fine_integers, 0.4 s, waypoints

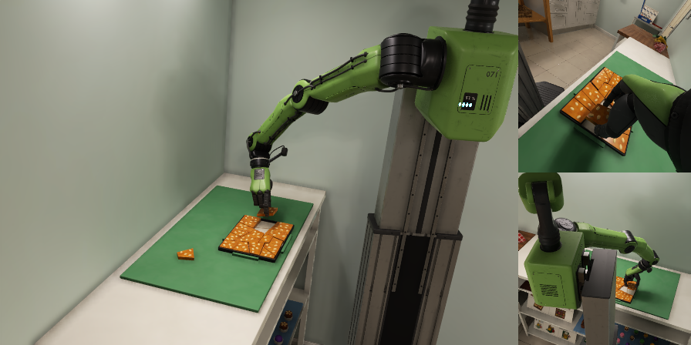R -220 -447 923, -2 21 -98, 99 -11 -4, 26, tips 14 17 124, 15 73 125, 6 44 68, -10 41 60. Base. Camera 1260 -472 1618, -93 -1 -36, -4 100 7
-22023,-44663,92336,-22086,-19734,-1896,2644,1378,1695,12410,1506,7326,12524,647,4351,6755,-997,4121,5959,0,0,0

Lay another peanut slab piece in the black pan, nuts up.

-21828,-44623,89697,-22290,-19806,-812,1192,1397,2190,12348,1535,6887,12446,645,4353,6746,-995,4123,5951,0,-1,2
